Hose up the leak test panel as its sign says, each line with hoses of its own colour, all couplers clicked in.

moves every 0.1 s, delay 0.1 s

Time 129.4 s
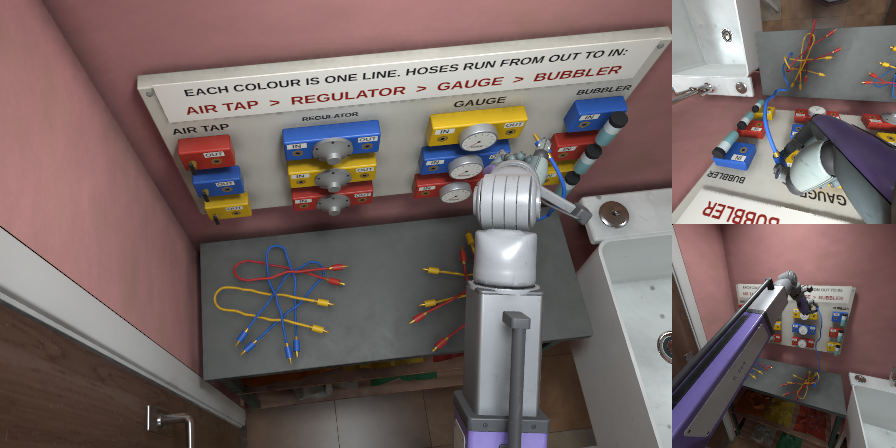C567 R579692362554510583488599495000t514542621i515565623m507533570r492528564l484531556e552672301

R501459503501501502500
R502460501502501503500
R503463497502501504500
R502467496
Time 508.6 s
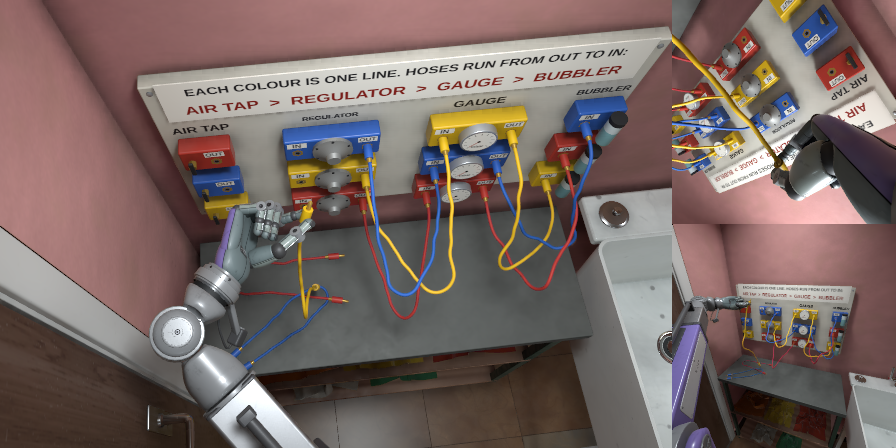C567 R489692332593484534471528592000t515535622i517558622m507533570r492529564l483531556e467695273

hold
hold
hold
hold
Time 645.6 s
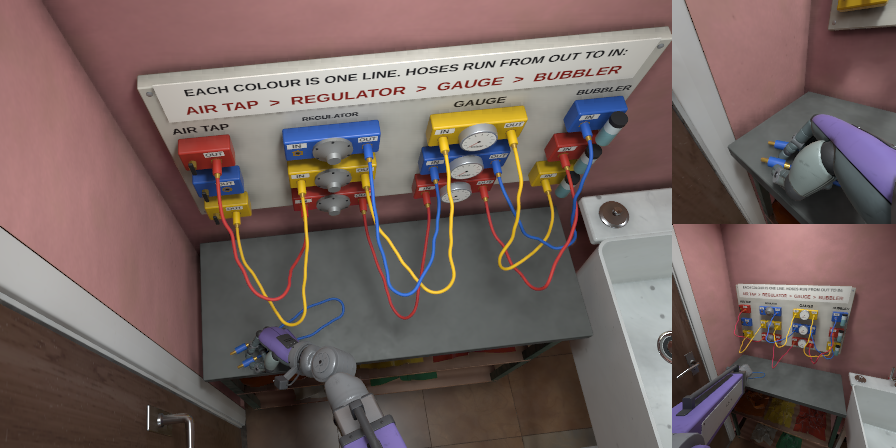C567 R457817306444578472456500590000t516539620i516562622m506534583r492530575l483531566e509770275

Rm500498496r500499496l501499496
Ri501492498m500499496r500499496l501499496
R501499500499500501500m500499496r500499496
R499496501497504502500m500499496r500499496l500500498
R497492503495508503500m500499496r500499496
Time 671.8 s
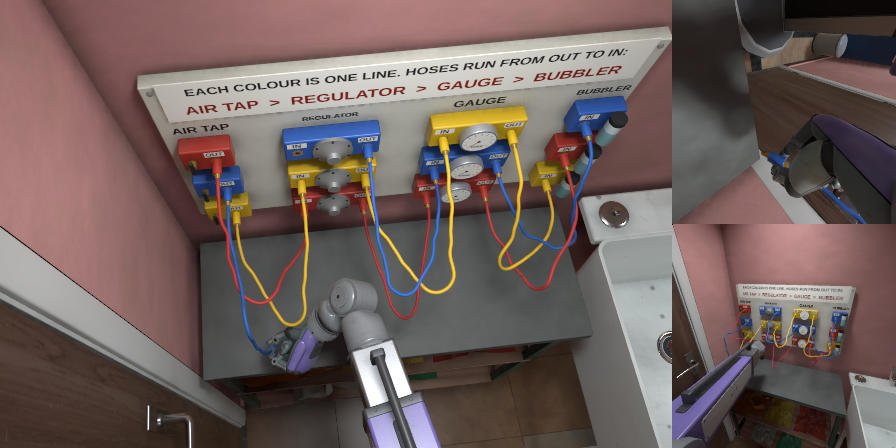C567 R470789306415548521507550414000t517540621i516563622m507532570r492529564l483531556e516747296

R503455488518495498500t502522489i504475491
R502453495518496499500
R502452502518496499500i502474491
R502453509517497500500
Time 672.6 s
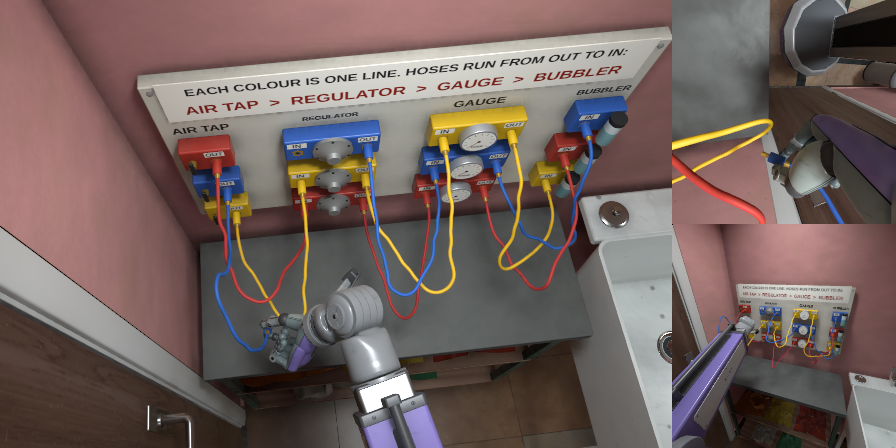C567 R472752309414539534518583448000t517540621i516563622m507532569r492529564l483531556e516713280

R505459527515501502500
R506461528515501502500
R507461529516501502500t502525487
R509463531516501502500
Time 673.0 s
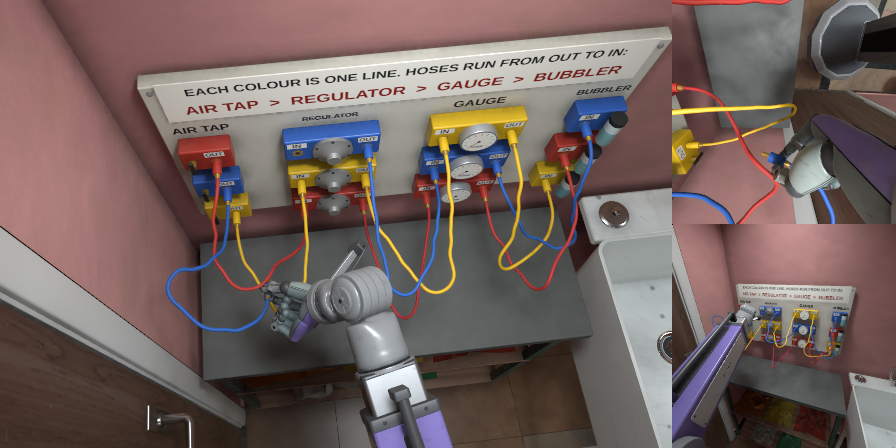C567 R473735320414530541516593466000t516540621i516563622m507532569r492529564l483531556e517701283

R510464532515501502500
R511466533513501501500
R513468534512502501500
R515470536511502501500
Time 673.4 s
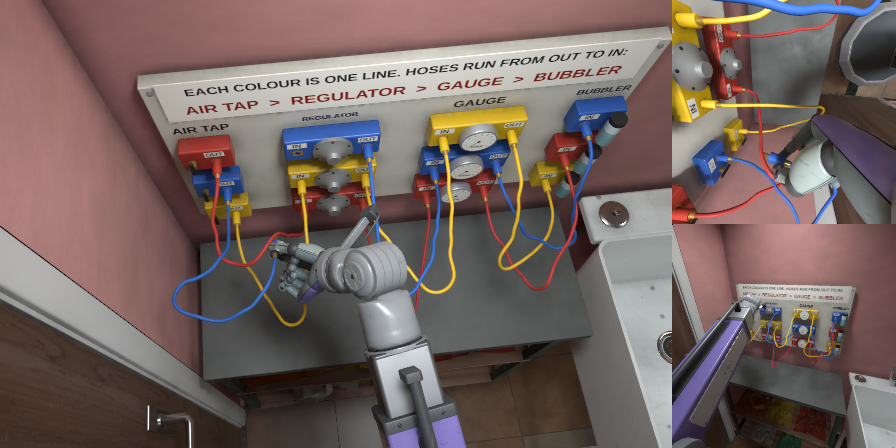C567 R477721334414521547515598484000t516541621i516564622m507532569r492529564l483531556e520692288

R515473537510501500500
R515478539509500499500
R513484538508500499500
R512490533506500499500
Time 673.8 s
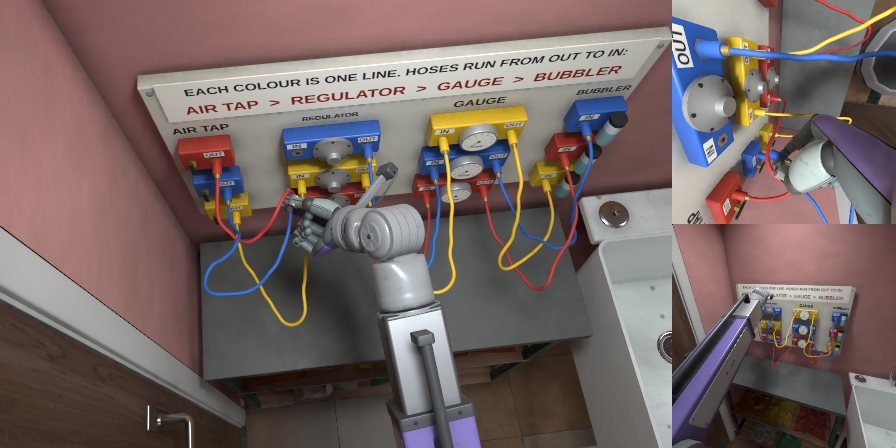C567 R483711350415515550516599497000t519544620i515567623m507532570r492529564l483531556e524685298

R509494526504500499500
R506496514
R503498505
hold
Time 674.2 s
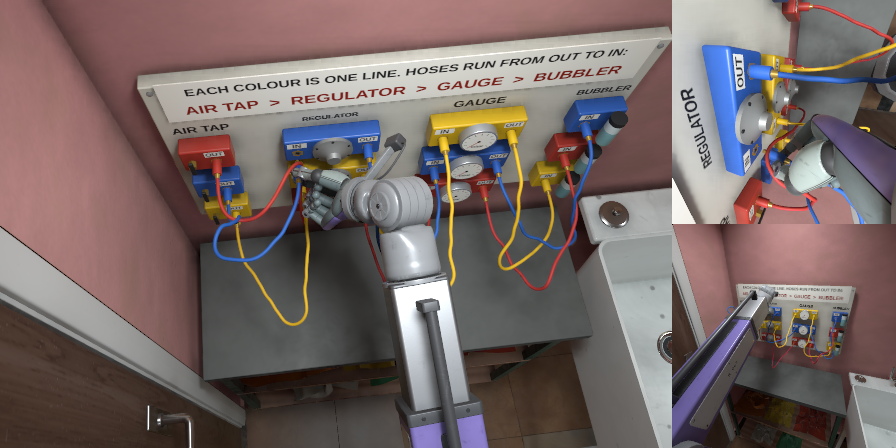C567 R486709359415514550517599501000t518544620i515567623m507532570r492529564l483531556e527684307

hold
hold
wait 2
R501499490494500499500
R500499482488500498500
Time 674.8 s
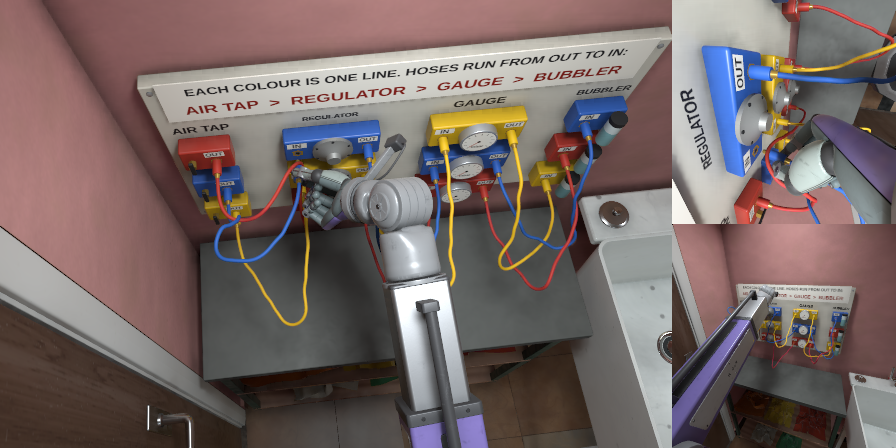C567 R486710359415514550517599501000t518544620i515567623m507532570r492529564l483531556e527684307

R500498476483500498500
R499500475482500498500
R499501473481500498500
R498502472481499498500
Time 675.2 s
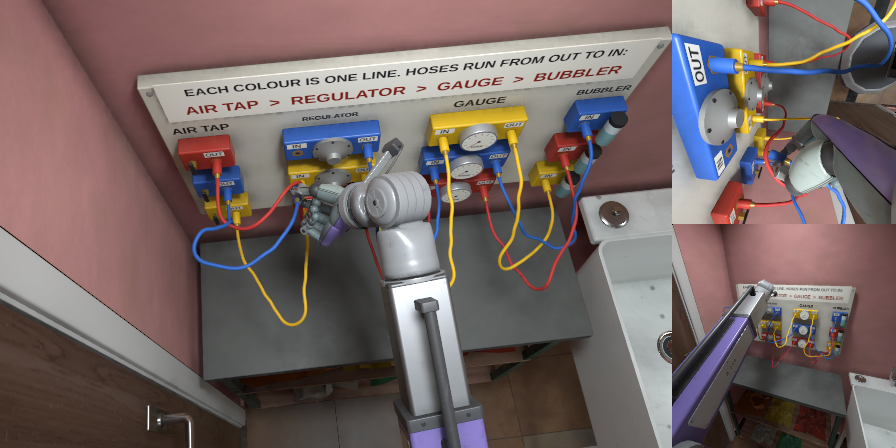C567 R486710349415528546519596478000t518544620i515566623m507532570r492529564l483531556e526679307

R498503471482499498500
R497504470484499498500
R497505469487500498500
R497506469489500499500
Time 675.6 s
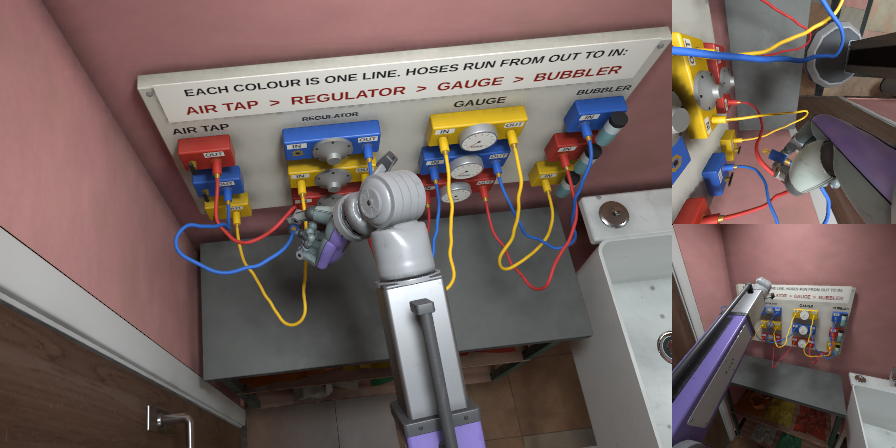C567 R484712338416539538522588457000t518544620i515566623m507532570r492529564l483531556e524677306

R497506469490499499500
R497506470491499499500
R497506473492499499500
R497506477493500499500
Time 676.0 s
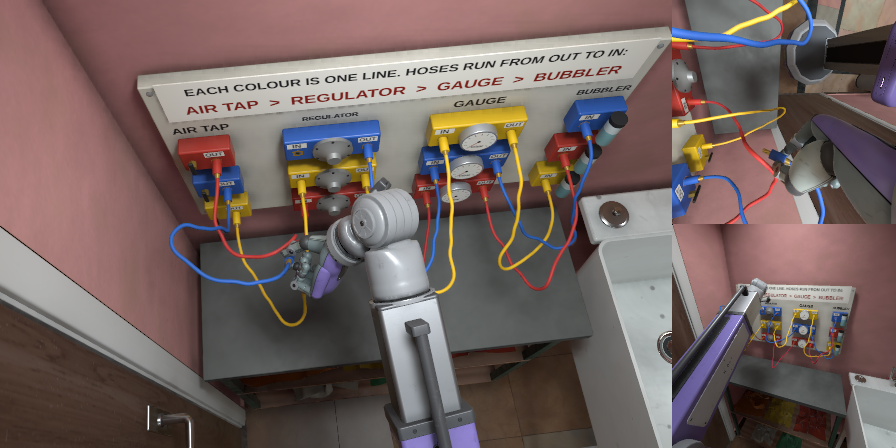C567 R483715326417545532523581446000t518544620i515566623m507532570r492529564l483531556e522678300

R498503485495500499500
hold
hold
hold
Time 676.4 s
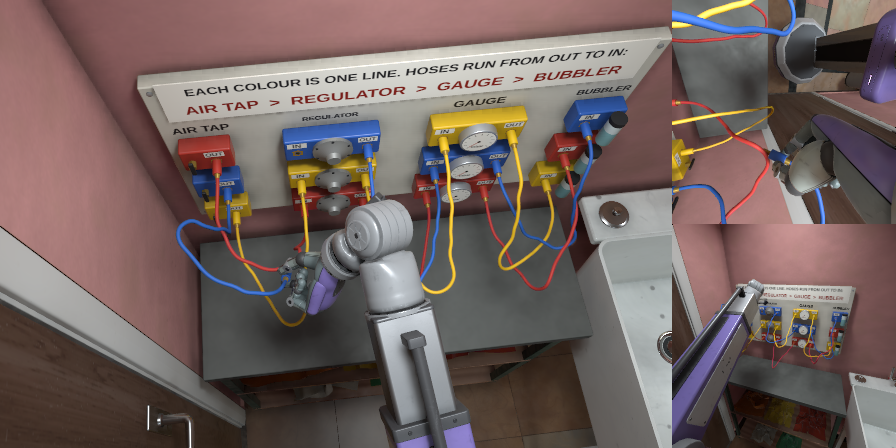C567 R482717320417548530524578442000t518544620i515566623m507532570r492529564l483531556e520680297

hold
R502498493
R503497486
R503496482
R503495482
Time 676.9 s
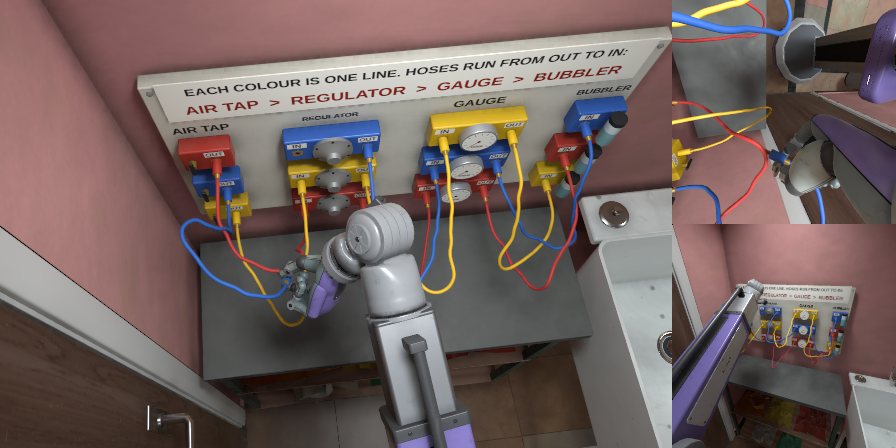C567 R482716318417548530524578442000t518544620i515566623m507532570r492529564l483531556e521679294

R503495483
R503496485500499501500
R502498490
hold
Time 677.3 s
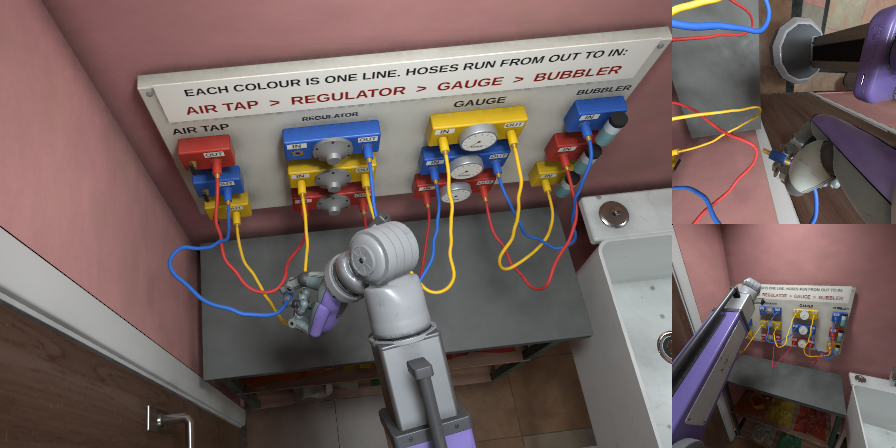C567 R483715311417547529524578442000t518544620i515566623m507532570r492529564l483531556e522679288

hold
hold
hold
hold
R503496511504500500500
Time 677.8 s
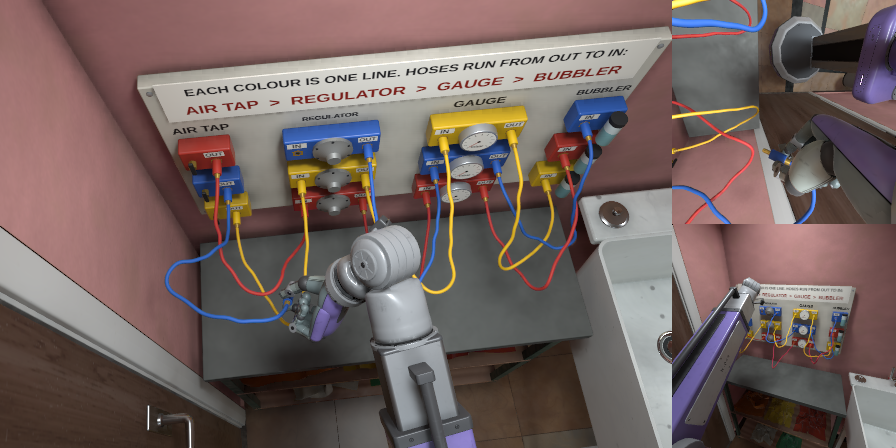C567 R483715310417547529524578442000t518544620i515566623m507532570r492529564l483531556e522679287

R505494523509500501500
R506492535514500502500
R506491540516500502500
R506491545518501502500
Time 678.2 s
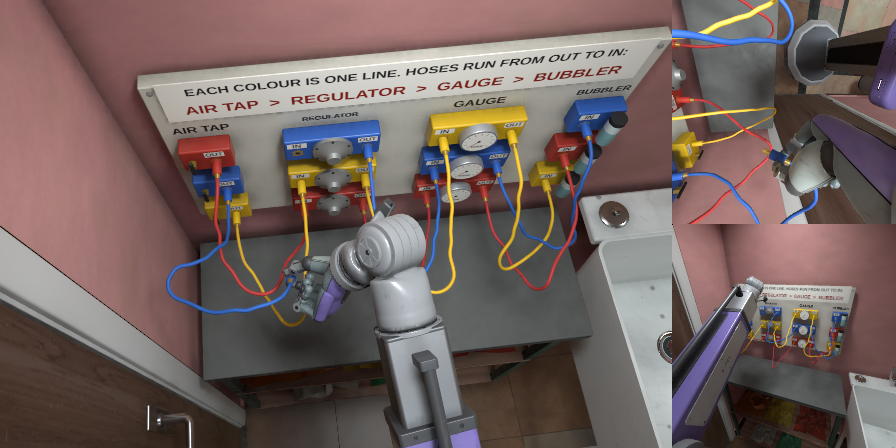C567 R484713321416542535523585453000t518544620i515566623m507532570r492529564l483531556e523678291

R505492546519501503500
R504495546519501503500
R503496546519500502500
R501498545519500502500
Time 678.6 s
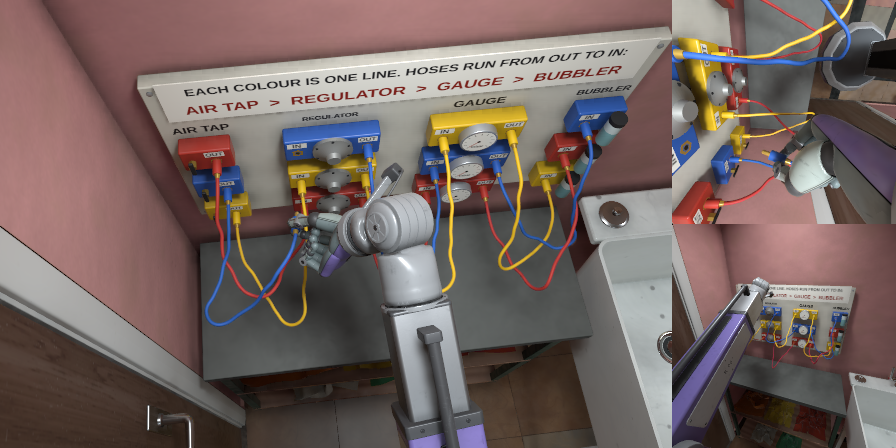C567 R486710340415529544520595475000t517543620i515566623m507532570r492529564l483531556e525678298

R500499543518501502500
R499500536515501502500t503522488
R500499527512501502500
R501499515
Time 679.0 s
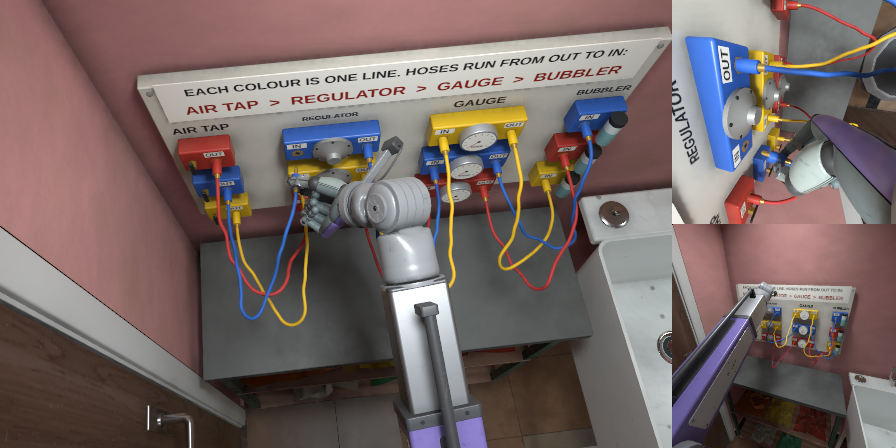C567 R485709356414517549518598497000t516543620i515566623m507532570r492529564l483531556e526682306

R501499506503501501500
R501499500
hold
hold
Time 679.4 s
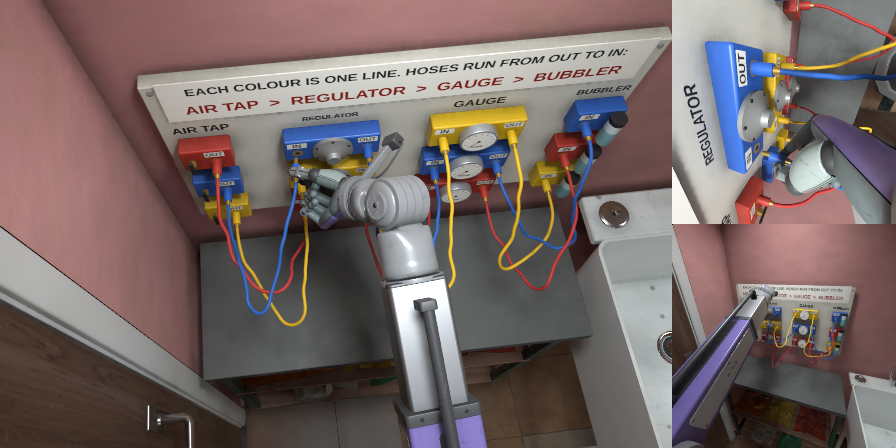C567 R485709359415514550517598501000t516543620i515566623m507532570r492529564l483531556e526683307

hold
R502500503t504523488
R503501506
R503501506
R502500504
